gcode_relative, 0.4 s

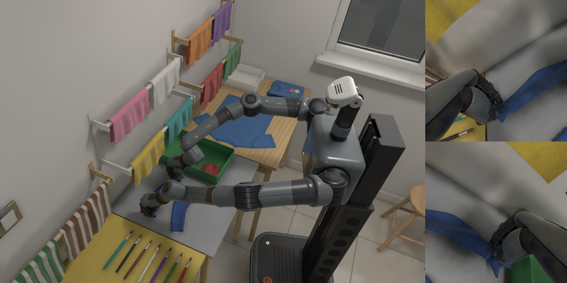R 697 -71 47, 0 0 -100, 87 -49 0, 0, tips 17 44 121, 24 58 124, 6 56 124, -13 52 121. L 754 143 46, 0 0 -100, -100 9 0, 0, tips 17 -41 122, 24 -55 125, 6 -54 124, -13 -49 121. Base. Camera 465 1039 1346, 4 -73 -68, -99 -12 7

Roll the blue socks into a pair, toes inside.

T1 G91 G1 X-0.8 Y0.2 Z1.3
T1 M100 (thumb) 0.0 1.2 -1.4
T2 G91 G1 X-1.3 Y-0.5 Z1.8
T2 M100 (thumb) -0.4 -2.0 -0.5
T2 M100 (index) 0.0 1.0 -0.4
